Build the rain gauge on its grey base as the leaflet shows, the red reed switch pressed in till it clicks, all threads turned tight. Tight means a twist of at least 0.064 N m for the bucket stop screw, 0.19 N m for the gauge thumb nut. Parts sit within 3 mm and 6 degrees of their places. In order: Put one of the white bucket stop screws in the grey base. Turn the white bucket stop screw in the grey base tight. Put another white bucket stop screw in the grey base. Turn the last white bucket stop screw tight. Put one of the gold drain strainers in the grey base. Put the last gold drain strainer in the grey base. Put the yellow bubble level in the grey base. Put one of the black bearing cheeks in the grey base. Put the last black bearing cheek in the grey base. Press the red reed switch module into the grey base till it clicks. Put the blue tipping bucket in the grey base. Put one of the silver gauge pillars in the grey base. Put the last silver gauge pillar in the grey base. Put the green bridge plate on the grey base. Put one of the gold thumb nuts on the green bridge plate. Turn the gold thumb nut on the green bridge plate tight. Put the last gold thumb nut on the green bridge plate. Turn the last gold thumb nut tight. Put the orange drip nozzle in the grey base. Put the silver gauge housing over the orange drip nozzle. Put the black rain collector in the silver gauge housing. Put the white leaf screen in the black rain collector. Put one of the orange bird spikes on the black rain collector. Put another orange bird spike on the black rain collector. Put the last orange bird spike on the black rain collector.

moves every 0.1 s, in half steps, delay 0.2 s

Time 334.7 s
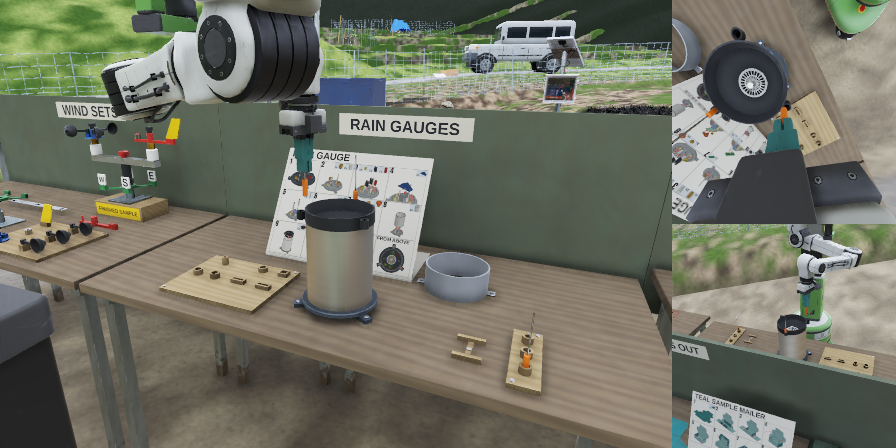C519 R481552498500600500427500431002e413505454

R498524499
R500512500
R502504501
hold
R501500498
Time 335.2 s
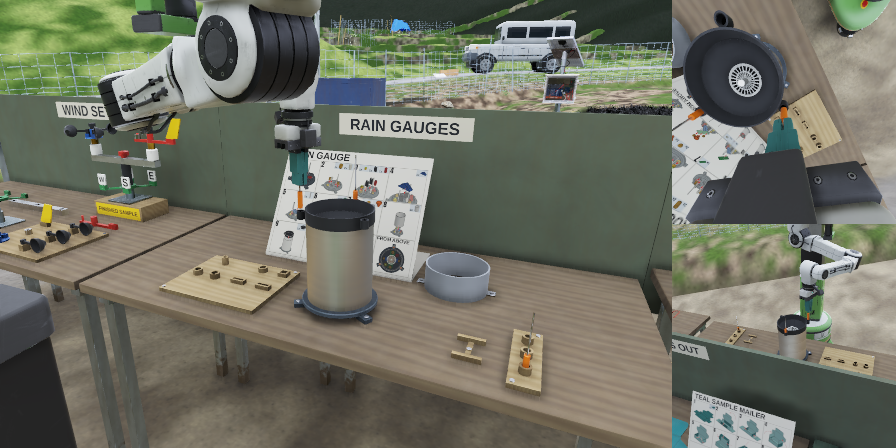C519 R479559499500600500427500431002e412509452

hold
hold
R500500500
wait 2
R500504500
R500508500
R500510500
R500508500
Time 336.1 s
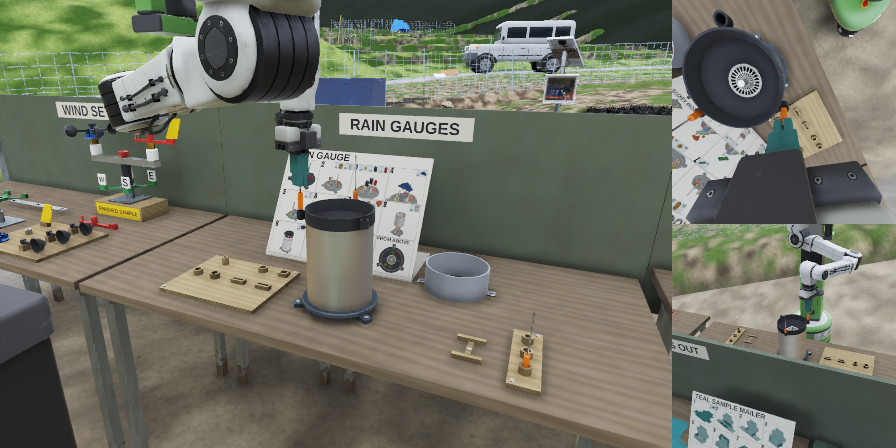C519 R479560499500600500427500431002e412510452

R500510500
R500510500
R500510500
R500508500
R500510500
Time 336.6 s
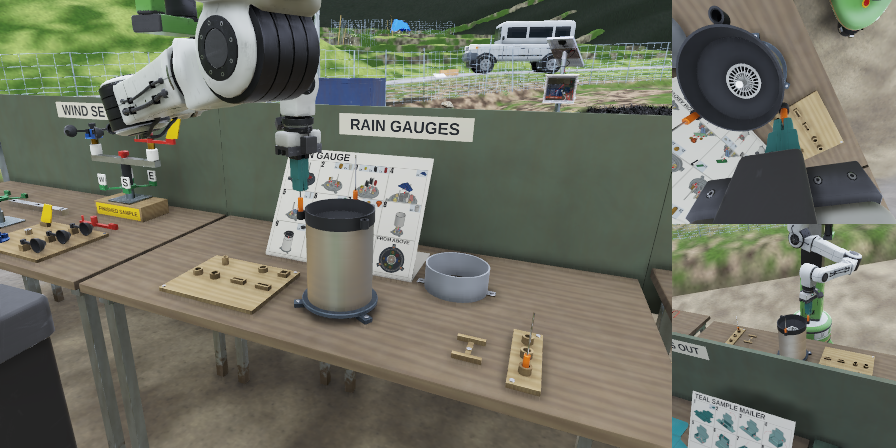C519 R479562499500600500427500431002e412511451

R500508500
R500504500
R498502499
hold
hold
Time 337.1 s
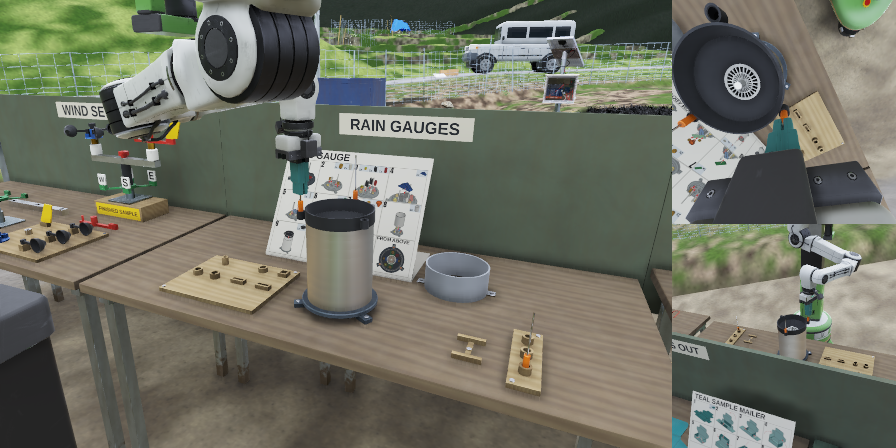C519 R479564499500600500427500431002e413513451

R500500500
hold
hold
hold
R500500500500500500531
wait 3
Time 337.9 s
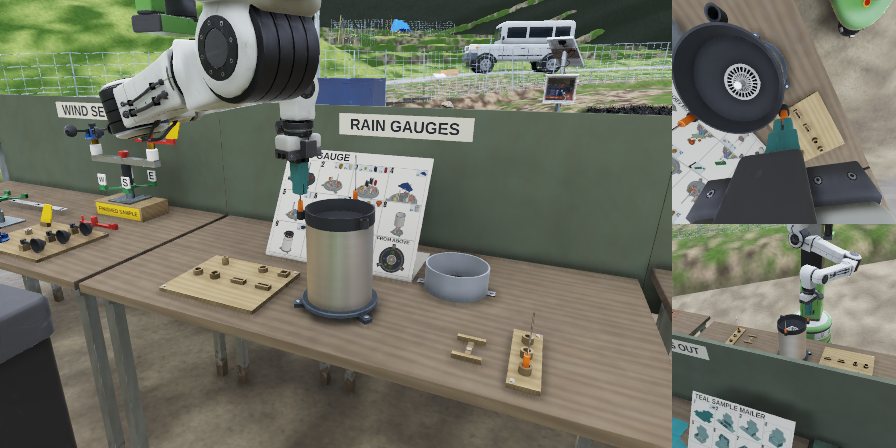C519 R479564499500600500427500431002e413513451

hold
hold
hold
hold
R504496495
